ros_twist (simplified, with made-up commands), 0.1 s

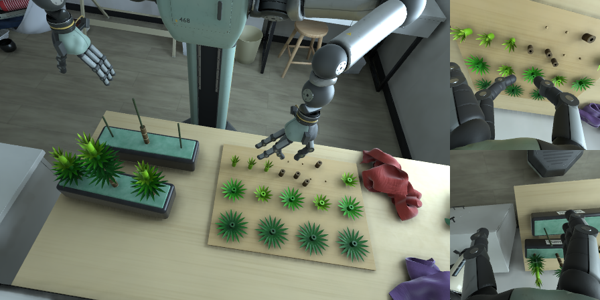R 371 -318 252, 0 0 -100, 0 100 0, 126, tips 0 -75 145, 23 74 147, 0 74 147, -23 74 147. L 488 355 151, 20 -1 -98, -13 99 -3, 29, tips 0 24 145, 23 -102 129, 0 -23 147, -23 -101 131. Base. Camera 936 160 805, -55 -1 -84, -14 99 8

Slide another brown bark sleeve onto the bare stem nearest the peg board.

right_twist: {linear: {x: 0.000, y: 0.000, z: 0.000}, angular: {x: 0.00, y: 0.00, z: 0.00}}
right_gripper: {position: 0.126}
right_thumb: {thumb_x: 0.000, thumb_y: 0.000, thumb_z: 0.000}
right_index: {index_x: 0.000, index_y: 0.000, index_z: 0.000}
right_middle: {middle_x: 0.000, middle_y: 0.000, middle_z: 0.000}
right_ring: {ring_x: 0.000, ring_y: 0.000, ring_z: 0.000}
left_twist: {linear: {x: 0.041, y: 0.209, z: -0.163}, angular: {x: 0.07, y: 0.19, z: 0.20}}
left_gripper: {position: 0.029}
left_thumb: {thumb_x: 0.000, thumb_y: 0.000, thumb_z: 0.000}
left_index: {index_x: 0.000, index_y: 0.000, index_z: 0.000}
left_middle: {middle_x: 0.000, middle_y: 0.000, middle_z: 0.000}
left_ring: {ring_x: 0.000, ring_y: 0.000, ring_z: 0.000}
cmd_vel: {linear: {x: 0.000, y: 0.000}, angular: {z: 0.00}}
